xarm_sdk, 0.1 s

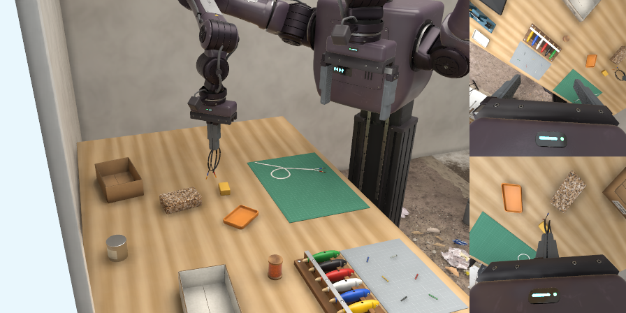R 437 -223 156, 1 0 -100, 31 -95 0, 0. L 505 196 392, 0 0 -100, 0 -100 0, 110. Base. Camera 1293 591 725, -67 -58 -46, -65 76 -1
right.set_servo_cartesian([437.1, -222.8, 156.0, 179.9, -0.3, 18.0])
right.set_gripper_position(0)
left.set_servo_cartesian([505.1, 196.1, 392.3, -179.9, 0.1, 0.0])
left.set_gripper_position(850)
base.move(0.0, 0.0, 0.0)

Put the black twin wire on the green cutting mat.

right.set_servo_cartesian([409.4, -182.0, 153.3, 179.9, -0.3, 24.0])
left.set_servo_cartesian([505.0, 196.0, 392.1, -180.0, 0.0, 0.0])
